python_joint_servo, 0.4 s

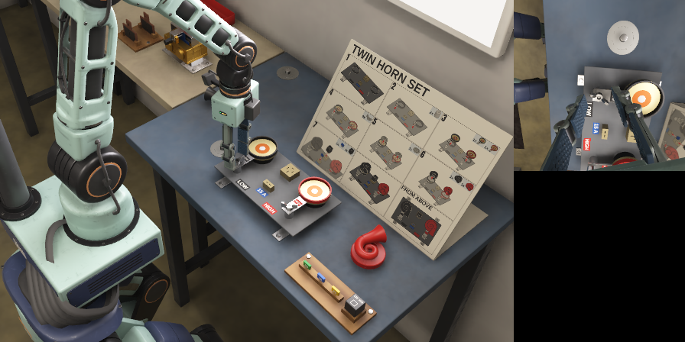R joints -4 8 -6 132 1 40 -112, 364 -12 84, -1 0 -100, 94 33 -1, 45. Torso joints 284. Base. Camera -252 -791 1056, 46 52 -72, 76 -65 1
arm.servo_j([-0.062, 0.142, -0.099, 2.301, 0.014, 0.707, -1.958])
arm.gripper.move(0.045)
torso.move(0.284)
base.move(0.000, 0.000, 0.000)

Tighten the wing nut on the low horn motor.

arm.servo_j([0.016, 0.139, -0.023, 2.303, 0.005, 0.704, -2.601])
arm.gripper.move(0.000)
